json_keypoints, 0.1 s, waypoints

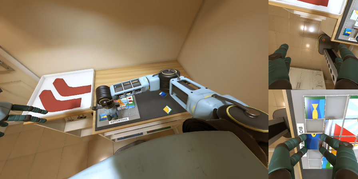R 362 21 70, -1 -1 -100, 98 -18 -1, 29, tips 19 -22 130, 19 23 130, -19 22 131, -19 -22 130. L 363 332 282, 0 0 -100, 0 -100 0, 112, tips 19 66 131, 19 -66 131, -19 -66 131, -19 66 131. Base. Camera 121 -24 631, 54 -21 -82, -37 -93 0
{"right": {"points": [363.1, 22.6, 189.8, 337.8, 25.4, 70.0, 385.8, 16.8, 69.6], "thumb": [18.6, -22.2, 130.4], "index": [18.6, 22.7, 130.2], "middle": [-18.6, 22.5, 130.6], "ring": [-18.6, -22.4, 130.5]}, "left": {"points": [362.8, 331.9, 401.8, 362.6, 266.1, 281.7, 362.5, 397.8, 281.8], "thumb": [18.6, 66.1, 131.0], "index": [18.6, -66.1, 131.0], "middle": [-18.6, -66.1, 131.0], "ring": [-18.6, 66.1, 131.0]}, "base": [0.0, 0.0, 0.000]}

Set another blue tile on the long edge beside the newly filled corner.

{"right": {"points": [371.7, 47.9, 179.3, 355.2, 50.7, 59.2, 388.7, 45.0, 59.3], "thumb": [18.6, -15.4, 128.3], "index": [18.6, 11.8, 126.9], "middle": [-18.6, 11.6, 127.3], "ring": [-18.6, -11.5, 127.2]}, "left": {"points": [362.5, 331.4, 401.9, 362.3, 265.6, 281.8, 362.3, 397.3, 281.9]}, "base": [-0.3, 0.1, 0.000]}
